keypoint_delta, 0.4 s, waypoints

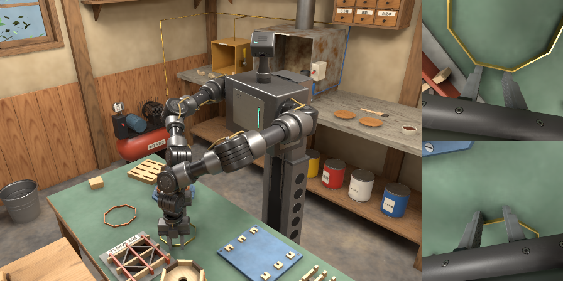R -162 906 1092, 0 100 0, 100 0 2, 33. L -158 906 932, 0 100 0, 100 0 2, 32. Base. Camera 920, -2 45 89, 100 3 0

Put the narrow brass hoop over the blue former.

R500490497499500499499500499 L501491505499500500499500500 B500500500
